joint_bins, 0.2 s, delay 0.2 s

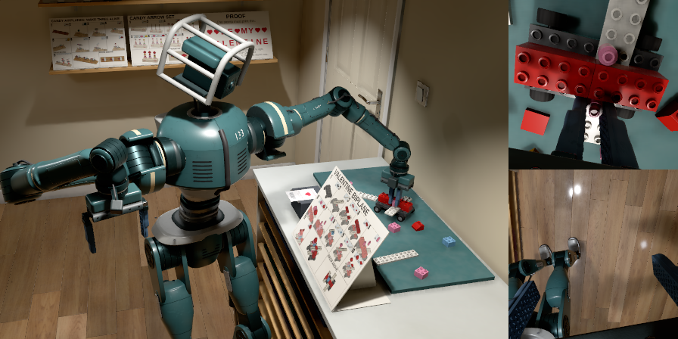R joints 133 80 -102 114 -70 115 -141, 330 -380 417, 0 0 -100, -2 -100 0, 110. L joints 67 105 -113 67 118 -52 59, 141 726 78, 1 0 -100, 95 30 1, 14. Torso joints 470. Base. Camera 1366 -686 1136, -75 48 -46, 53 85 1

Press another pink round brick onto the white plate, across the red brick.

128 128 128 128 128 128 128 255 128 127 126 127 129 129 127 17 128 128 128 128
